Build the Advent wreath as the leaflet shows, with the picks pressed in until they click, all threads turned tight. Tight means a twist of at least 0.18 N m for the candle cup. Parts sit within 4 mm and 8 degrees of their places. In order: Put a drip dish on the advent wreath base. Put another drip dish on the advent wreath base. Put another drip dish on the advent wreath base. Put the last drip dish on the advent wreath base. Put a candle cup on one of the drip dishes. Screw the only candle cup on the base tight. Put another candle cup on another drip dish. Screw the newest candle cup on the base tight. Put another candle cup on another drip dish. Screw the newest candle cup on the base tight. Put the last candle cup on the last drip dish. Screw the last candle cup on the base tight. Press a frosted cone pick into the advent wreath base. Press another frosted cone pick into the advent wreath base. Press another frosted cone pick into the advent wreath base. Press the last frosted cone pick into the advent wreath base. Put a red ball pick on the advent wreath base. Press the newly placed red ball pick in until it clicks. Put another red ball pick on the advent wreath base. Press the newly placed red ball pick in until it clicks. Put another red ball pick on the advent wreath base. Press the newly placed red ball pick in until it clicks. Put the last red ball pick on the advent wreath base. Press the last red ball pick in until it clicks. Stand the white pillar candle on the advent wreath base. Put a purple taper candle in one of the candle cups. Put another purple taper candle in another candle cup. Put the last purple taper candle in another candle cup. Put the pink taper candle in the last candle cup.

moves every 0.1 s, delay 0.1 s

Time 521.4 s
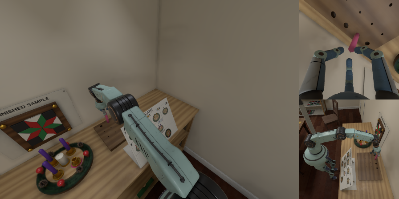C537 R411654419489595530437516424032t500477647i521512646m479512647e475575337

R500504500
R500512500
R500520500
R500525500
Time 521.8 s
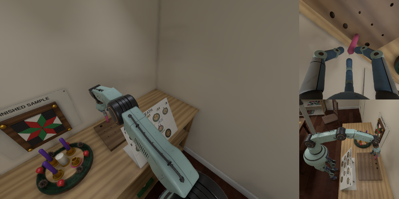C537 R411658419489595529437516424032t500477647i521512646m479512647e474576337

R500526500
R500523500
R499515501
R500507500
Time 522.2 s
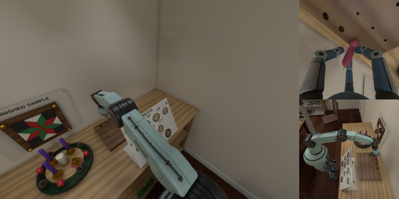C537 R411668419489595529437516424032t500477647i521512646m479512647e473583338

hold
R500500500
hold
hold
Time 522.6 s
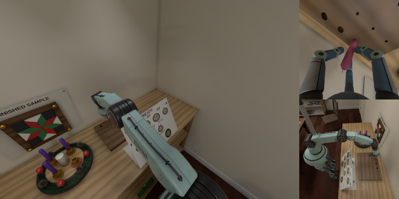C537 R411669419489595529437516424032t500477647i521512646m479512647e473583338

Rt500505500i496498500m505497500
hold
Rt500505500i496498500m505497500
Rt500505500i496497500m505497500
Rt500505500i496498500m505497500
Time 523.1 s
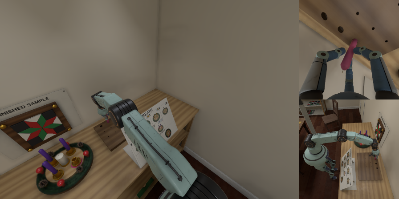C537 R411669419489595529437516424022t500482647i517510646m484510647e473583338

Rt500505500i496497500m505497500
Rt500502499i497498499m504497498
Rt500506496i491495495m509494494
Rt500511494i486492492m515491491
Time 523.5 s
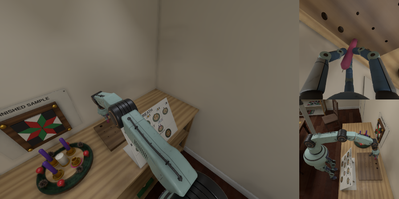C537 R411669419489595530437516424018t500484647i516509647m486509648e473583339

Rt500512493i485492491m515491490
R500496500t500511494m515492491
R500487500
R500475498t500511495
